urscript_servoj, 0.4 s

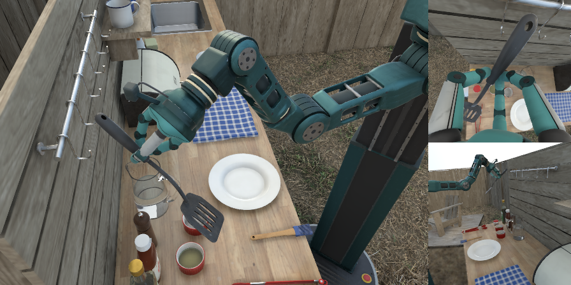R joints 31 75 71 17 -87 125, 663 -366 552, 35 -54 -77, -92 -35 -17, 9, tips 0 -27 152, 6 4 152, -5 3 151. Torso joints 845. Camera 932 1 996, -57 -43 -70, -59 80 -1
servoj([0.5481, 1.3175, 1.2417, 0.2903, -1.5133, 2.1824])
rq_move(239)
set_thumb([0.000, -0.027, 0.152])
set_index([0.006, 0.004, 0.152])
set_middle([-0.005, 0.003, 0.151])
set_torso([0.845])

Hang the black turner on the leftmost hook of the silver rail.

servoj([0.6123, 1.5301, 0.7591, 0.4625, -1.4738, 2.1296])
rq_move(220)
set_thumb([0.001, 0.001, 0.138])
set_index([-0.023, -0.014, 0.126])
set_middle([0.020, -0.018, 0.128])
